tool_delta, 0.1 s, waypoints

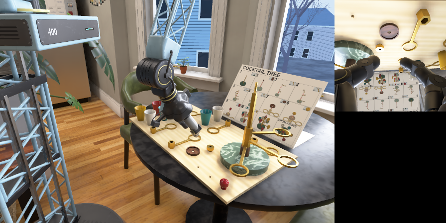R 80 382 700, 41 84 36, -55 -8 83, 37, tips 0 -31 176, 30 125 157, 0 29 178, -30 125 157. Base. Camera 513, 0 41 91, 100 1 0

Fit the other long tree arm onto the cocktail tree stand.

R538554503518498527501t500500500m500500500r500500500 B500500500
